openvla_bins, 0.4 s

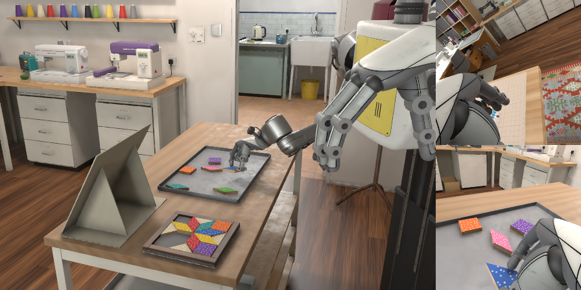R 58 83 1510, -44 89 15, -36 -33 87, 15, tips 16 28 122, 18 72 124, 7 47 73, -11 45 65. L 180 6 472, 1 94 35, 99 -6 13, 104, tips 9 10 133, 25 -112 135, 7 -113 135, -11 -113 131. Base. Camera 651, 0 -94 -35

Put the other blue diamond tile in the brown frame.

97 152 62 127 127 128 1 128 128 128 128 128 128 128 128 128 128 128 128 128 128 128 128 128 128 255 128 128 128 128 128 128 128 128 128 128 128 128 128 128 128
